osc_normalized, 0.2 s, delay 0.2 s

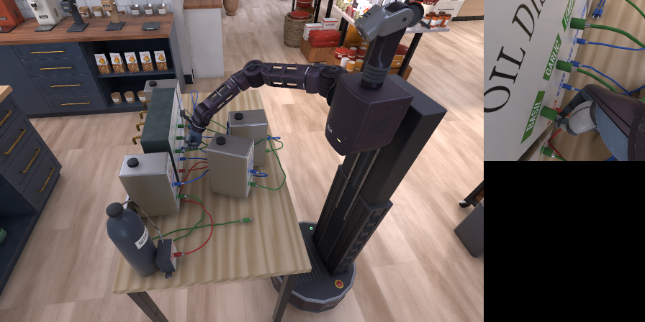R 638 -300 1034, 63 56 -54, -9 -63 -77, 0, tips 12 32 104, 14 45 106, 6 38 52, -9 35 47, -18 35 42. Base. Camera 600 584 1830, -17 -68 -71, -97 25 0

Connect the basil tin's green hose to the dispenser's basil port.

[0.000, 0.002, -0.001, 0.000, 0.000, 0.000, 1.00, -0.013, -0.111, 0.057, -0.028, 0.126, 0.075, 0.000, -0.003, 0.018, 0.002, -0.006, 0.013, 0.001, -0.003, 0.013, -0.002, 0.001, -0.001]
